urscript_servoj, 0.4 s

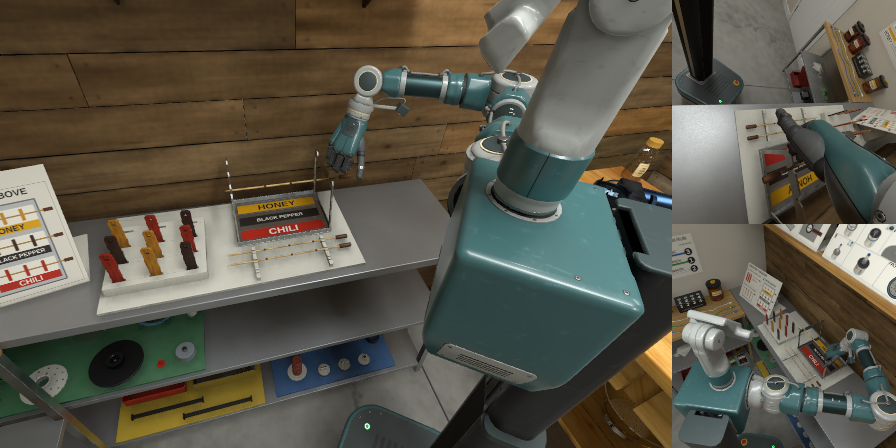R joints 78 95 -81 106 110 -77 -77, 378 -421 234, 6 -27 -96, 12 96 -27, 0, tips 64 96 80, 22 57 85, 5 57 89, -12 53 84, -29 49 73. Torso joints 759. Base. Camera 146 370 760, 23 -71 -67, -93 -37 7
servoj([1.3700, 1.6624, -1.4071, 1.8521, 1.9162, -1.3451, -1.3395])
rq_move(255)
set_thumb([0.064, 0.096, 0.080])
set_index([0.022, 0.057, 0.085])
set_middle([0.005, 0.057, 0.089])
set_ring([-0.012, 0.053, 0.084])
set_little([-0.029, 0.049, 0.073])
set_torso([0.759])
set_base([0.000, 0.000, 0.0000])

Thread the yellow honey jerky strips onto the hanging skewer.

servoj([1.3045, 1.6349, -1.4224, 1.8861, 1.8336, -1.4443, -1.8997])
set_thumb([0.065, 0.095, 0.080])
set_base([0.000, 0.000, -0.0002])
